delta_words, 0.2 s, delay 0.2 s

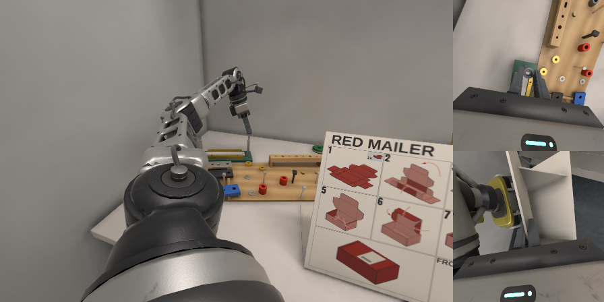R 224 231 -140, -54 81 20, 83 49 25, 3. L 92 259 662, 34 94 0, 0 0 -100, 21. Base. Head 74 29. Camera 405, 0 48 88, 100 0 0

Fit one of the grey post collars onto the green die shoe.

R up 1 tipaway 0 close 3 L right 1 down 21 away 1 tipaway 0 close 21 B500500500
